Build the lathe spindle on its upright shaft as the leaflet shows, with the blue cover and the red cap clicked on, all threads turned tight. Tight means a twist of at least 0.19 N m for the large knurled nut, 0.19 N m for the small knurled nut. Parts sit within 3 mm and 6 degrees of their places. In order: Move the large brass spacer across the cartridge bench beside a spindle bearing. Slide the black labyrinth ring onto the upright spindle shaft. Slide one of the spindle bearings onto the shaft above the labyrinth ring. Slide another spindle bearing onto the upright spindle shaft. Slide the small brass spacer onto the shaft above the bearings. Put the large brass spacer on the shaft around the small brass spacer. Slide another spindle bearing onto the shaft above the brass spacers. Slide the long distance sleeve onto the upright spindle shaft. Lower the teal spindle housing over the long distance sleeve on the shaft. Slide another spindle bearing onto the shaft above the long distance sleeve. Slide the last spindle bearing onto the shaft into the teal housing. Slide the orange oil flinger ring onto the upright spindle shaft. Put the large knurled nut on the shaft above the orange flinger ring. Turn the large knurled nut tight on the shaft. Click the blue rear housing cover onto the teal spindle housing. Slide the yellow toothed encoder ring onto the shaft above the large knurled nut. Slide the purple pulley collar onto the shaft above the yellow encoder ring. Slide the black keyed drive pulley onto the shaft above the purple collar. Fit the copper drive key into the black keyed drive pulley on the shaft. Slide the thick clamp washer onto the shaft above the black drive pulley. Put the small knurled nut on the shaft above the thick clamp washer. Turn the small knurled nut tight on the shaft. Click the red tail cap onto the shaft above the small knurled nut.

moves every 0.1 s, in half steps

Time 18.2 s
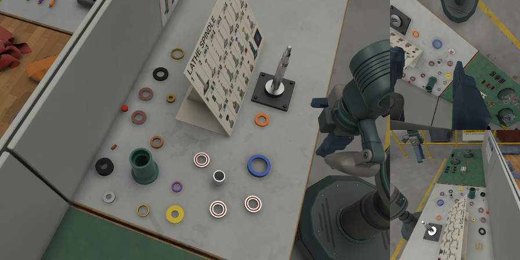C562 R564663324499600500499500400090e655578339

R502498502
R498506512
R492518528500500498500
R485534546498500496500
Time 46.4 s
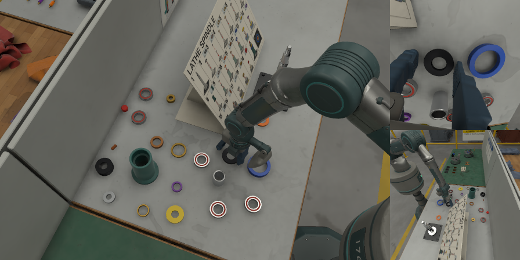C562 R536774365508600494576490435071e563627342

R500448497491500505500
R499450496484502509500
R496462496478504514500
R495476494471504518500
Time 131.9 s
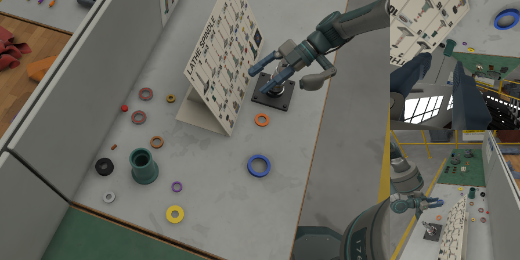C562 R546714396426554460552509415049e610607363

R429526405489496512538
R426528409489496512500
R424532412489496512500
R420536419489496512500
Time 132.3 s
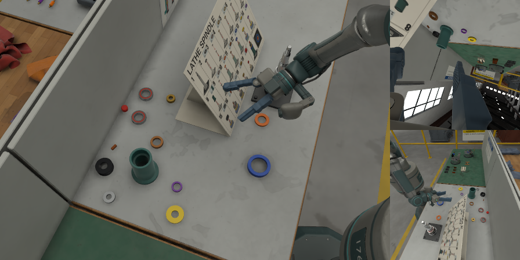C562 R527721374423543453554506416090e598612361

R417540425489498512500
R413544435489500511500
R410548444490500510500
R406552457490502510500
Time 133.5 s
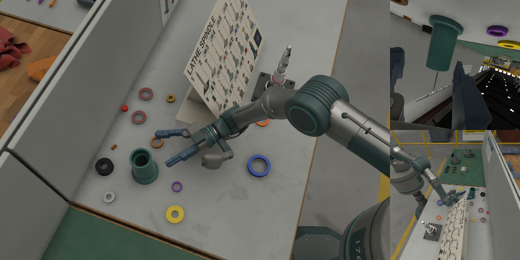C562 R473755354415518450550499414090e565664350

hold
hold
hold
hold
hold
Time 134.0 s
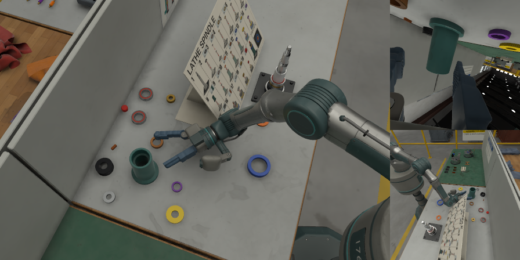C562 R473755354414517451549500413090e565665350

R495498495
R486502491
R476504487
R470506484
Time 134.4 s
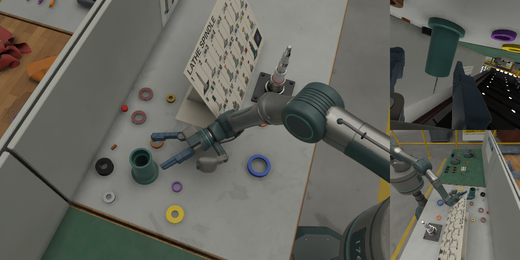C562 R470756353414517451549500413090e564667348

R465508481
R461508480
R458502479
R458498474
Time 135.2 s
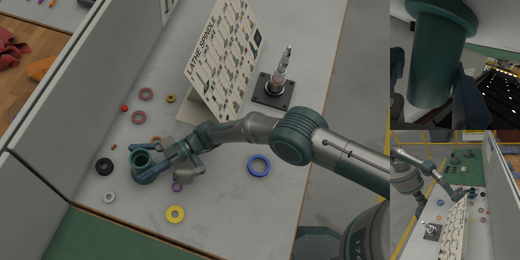C562 R451759344415517451550500413090e557677338

R481496485
R487496489
hold
hold
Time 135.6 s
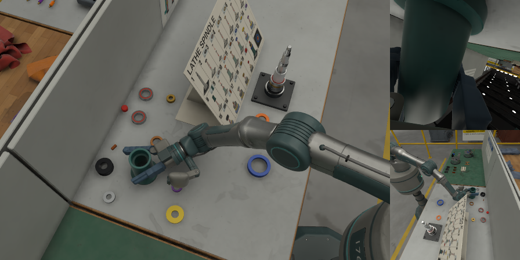C562 R448758342414517451549500413090e556678336

R502496498500500500460
R502496498500500500460
R502496500502500500460
R502496500502500500490
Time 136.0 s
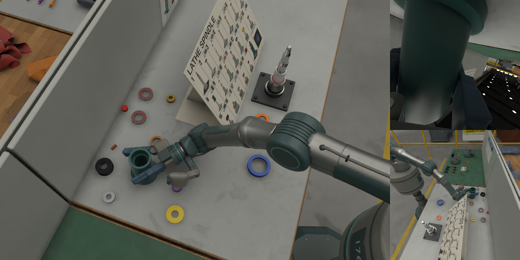C562 R448758342414517451549500413085e556678336

R502496500502500500490
R502496500502500500490
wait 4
R502478500
R504458499
R510430502502500500500
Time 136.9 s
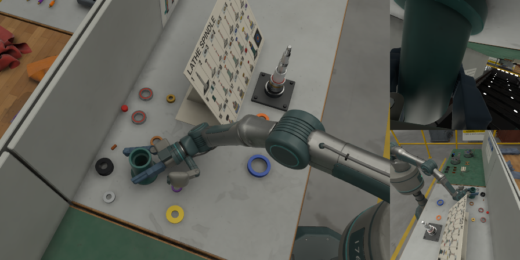C562 R448758342414517451549498413085e556675337

R522412504
R543406509506500500500
R561412515504502500500
R572420520504502499500
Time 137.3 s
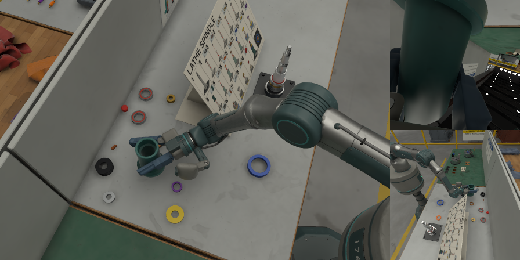C562 R457741344413517454547497412085e557652341

R573428523
R574432526504500501500
R574434530
R574434531
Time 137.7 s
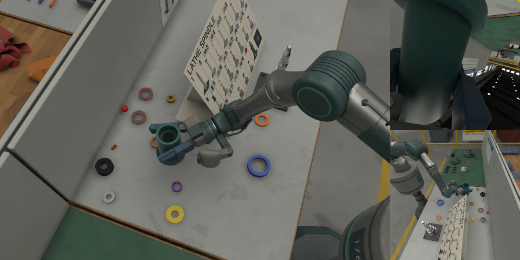C562 R473729350412517455545496411085e564636347

R574436535504500501500
R574438537
R576440537506502501500
R575440540506502501500
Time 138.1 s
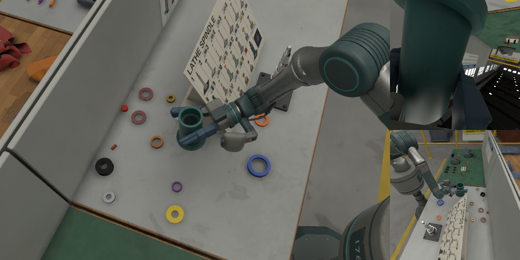C562 R487720357412517456544495410085e575624352

R574442543504502501500
R574444548504502501500
R572446550506504501500
R570448555506506503500
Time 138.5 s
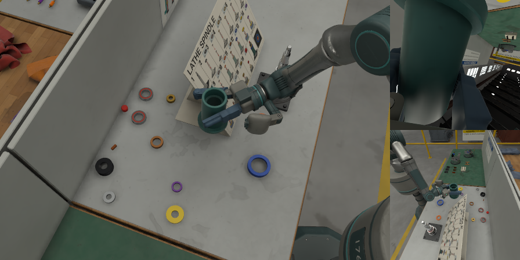C562 R505709368410517460540495409085e587615357

R567450558506506502500
R567454560506504500500
R566454564506506499500
R565456566506506500500
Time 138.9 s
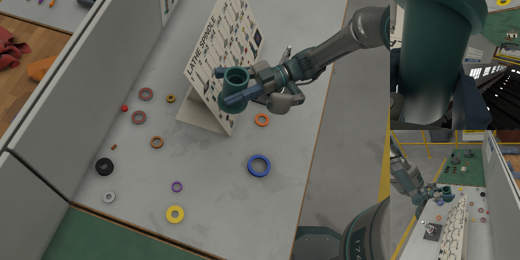C562 R519701381408516464536495407085e599610361

R564456567506506502500
R565458567506508502500
R566460566508508499500
R567460566508508498500
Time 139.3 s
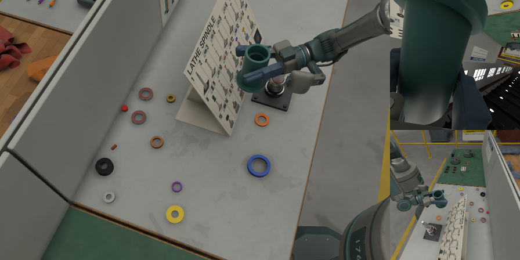C562 R531696394406515469531496405085e610608364

R565460566506508499500
R565460567506508501500
R564462567508508500500
R566464567508508498500
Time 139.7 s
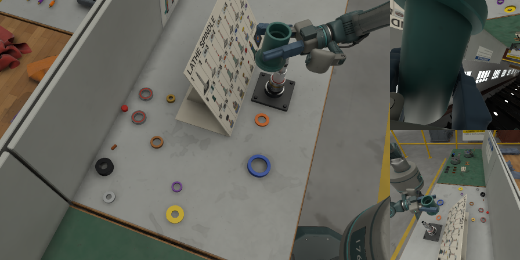C562 R547689411404516475525497403085e620607366

R565468566506510498500
R561476559506510498500
R552488549508508497500
R535502532
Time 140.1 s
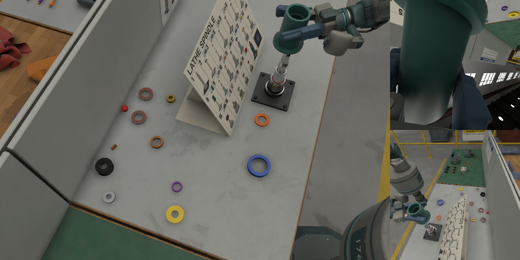C562 R559685424403517482518498402085e629609368

R519514516506502498500
R509510505
hold
hold
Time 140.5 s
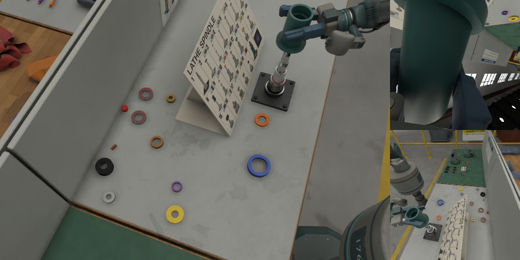C562 R562689427403516482517498402085e630613370

R503490496507502497500
R503490496
R503490496507500497500
hold
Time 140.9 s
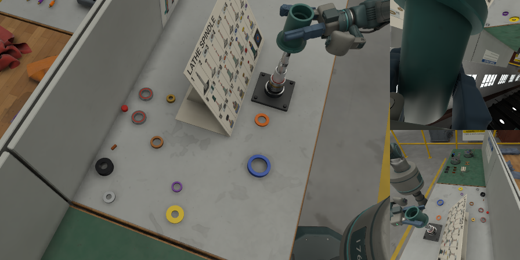C562 R562689426403517484517499401085e630611369

R504494498
R505506497
R505522497
R505538497505500497500
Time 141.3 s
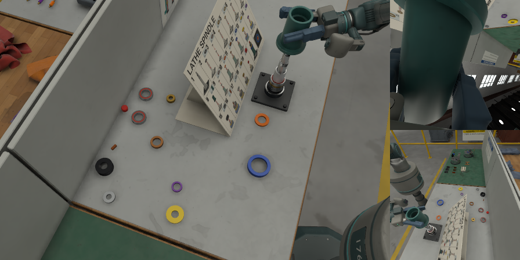C562 R562692426403517483517499401085e630614370

R506546499
R505554497
R505560497
R504562495
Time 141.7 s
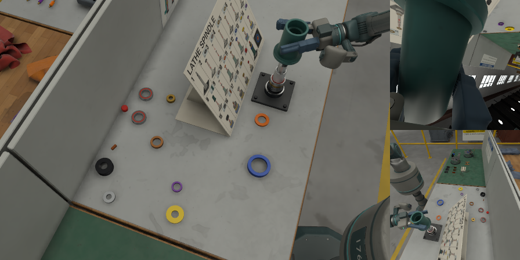C562 R562703427403517483517500401085e630624374

R502560496
R503560498
R503560498
R505558497
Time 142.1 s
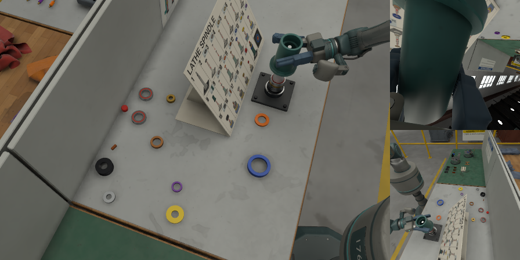C562 R562719427403517483517500401085e630636378

R502552496
R502544496
R503534498
R503524498
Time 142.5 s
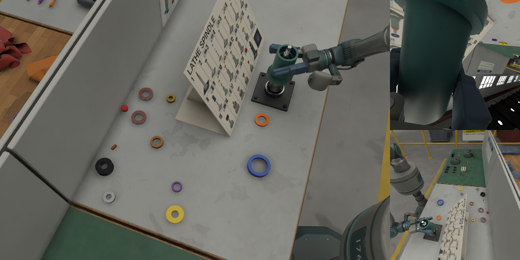C562 R562732427403517483517500401085e630646379

R505516497
R503508498
R503506498
hold
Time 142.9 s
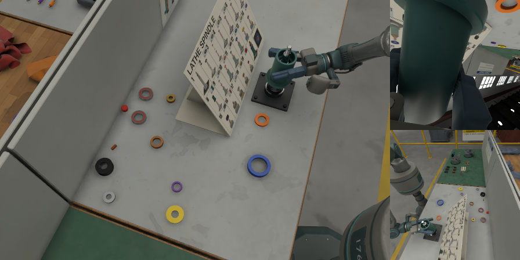C562 R562737426403518483517500401085e630650379

hold
R503492498
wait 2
R503502498
R503512498
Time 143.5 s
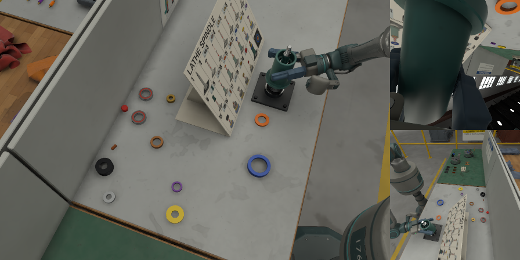C562 R562737427403518483517500401085e630651379

R503520497
R505520496
R505520496
R504520496
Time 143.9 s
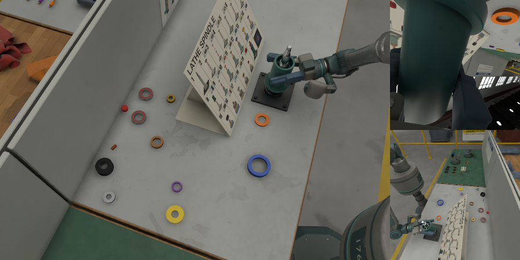C562 R562744427403517483517501402085e630658380

R504516498
R504510498
R503504497
R504500496
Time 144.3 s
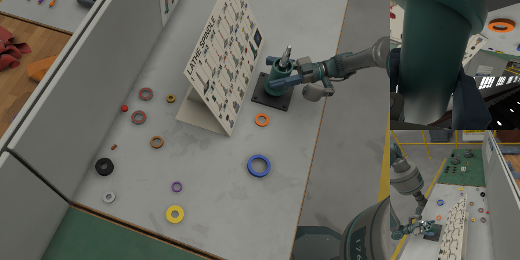C562 R562748427403517483517500401085e630662379

hold
R504496496
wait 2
R503490497506500497500
hold
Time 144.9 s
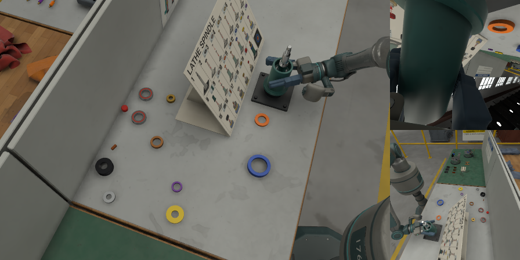C562 R562748427403518483517501402085e629662379

hold
hold
R502496497500500500510
hold
hold
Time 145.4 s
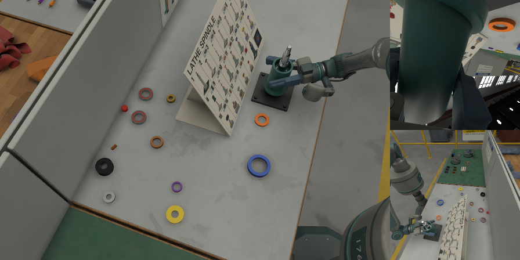C562 R562747427403517483518500402090e630662379

hold
R501504498
R502502497
R503502492
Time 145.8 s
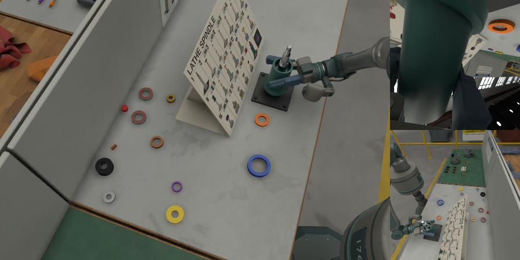C562 R562748427403518483517501402090e629662379

R504502493499502502500
hold
hold
R502498497
hold
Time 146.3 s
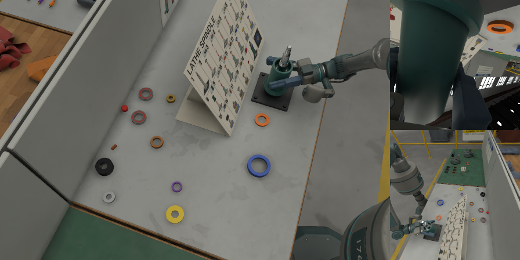C562 R562749426403517484517500401090e630663379

R517492498
R537484499
R561474501500500500500
R579468503
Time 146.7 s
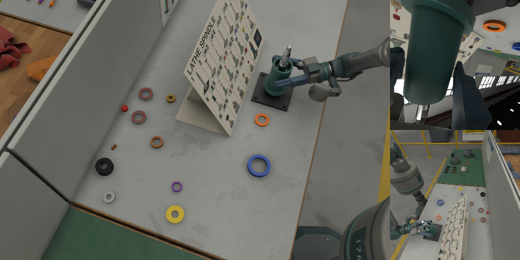C562 R567747426403517483517500401090e634660380

R576450505496500490500
R559426504492500477500
R527404500489500465500
R492398496488502457500
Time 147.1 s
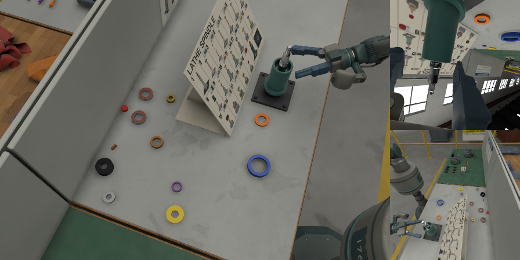C562 R582732427406531483515492401090e640639378

R458404496490504456500
R434414497494504459500
R420424498496506465500
R413432498496508470500
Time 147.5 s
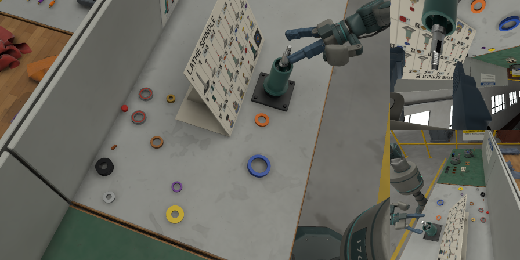C562 R569714427419556485507483402090e628612369

R409440492497508472500
R407444486498508475474
R405450478499508477500
R405454472499510477500
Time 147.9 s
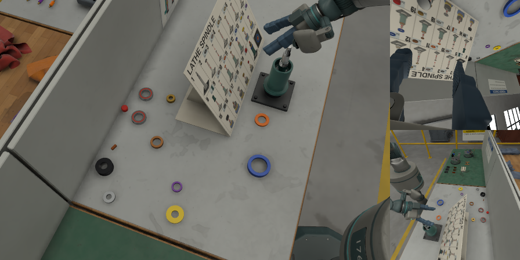C562 R549702424431571488497480402069e614599359

R404460468499510477500
R404466464501510479500
R403472461503510482500
R402476459503512484500
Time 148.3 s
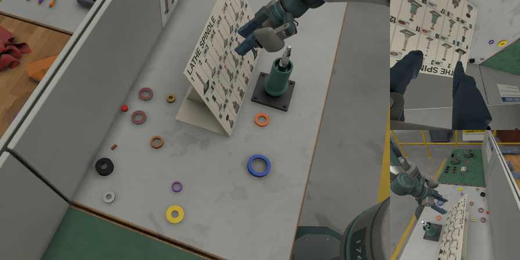C562 R529696418441580492487482403064e601593349

R409482463502510487500
R423490468502508489500
R452496479502506493500
R483496489
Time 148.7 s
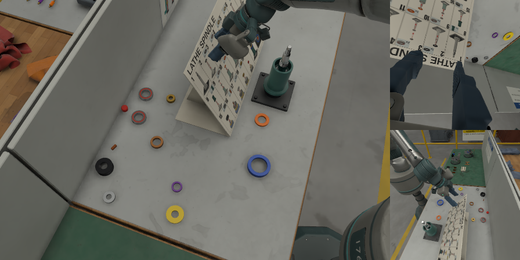C562 R510693410450586498478485404064e591593343

hold
hold
hold
R501498497
